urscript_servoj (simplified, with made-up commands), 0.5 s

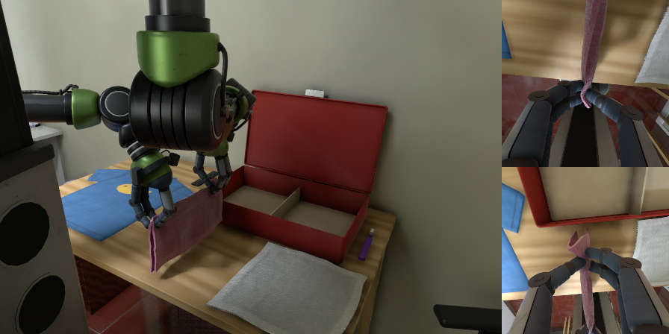R joints -6 -12 98 37 -74 105, 398 -128 138, -1 -3 -100, -27 -96 3, 0, tips 0 -7 142, 12 8 144, -12 8 145. L joints -57 -16 102 32 -62 122, 210 -70 138, 1 3 -100, -27 -96 -3, 1, tips 0 8 143, 12 -10 145, -12 -9 145. Torso joints 816. Base. Camera -351 -415 527, 89 23 -39, 25 -97 2
right: servoj([-0.1035, -0.2009, 1.7098, 0.6466, -1.2905, 1.8285])
right: rq_move(255)
right: set_thumb([0.000, -0.007, 0.142])
right: set_index([0.012, 0.008, 0.144])
right: set_middle([-0.012, 0.008, 0.145])
left: servoj([-1.0001, -0.2783, 1.7728, 0.5541, -1.0798, 2.1371])
left: rq_move(254)
left: set_thumb([0.000, 0.008, 0.143])
left: set_index([0.012, -0.010, 0.145])
left: set_middle([-0.012, -0.009, 0.145])
set_torso([0.816])
set_base([0.000, 0.000, 0.0000])

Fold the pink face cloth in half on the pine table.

right: servoj([-0.1833, -0.1674, 1.6564, 0.5958, -1.2401, 1.8968])
right: set_thumb([0.000, 0.009, 0.133])
right: set_index([0.012, -0.005, 0.138])
right: set_middle([-0.012, -0.006, 0.138])
left: servoj([-0.9162, -0.3196, 1.7624, 0.6637, -1.0531, 1.9925])
left: rq_move(255)
left: set_thumb([0.000, -0.010, 0.133])
left: set_index([0.012, 0.005, 0.138])
left: set_middle([-0.012, 0.004, 0.139])
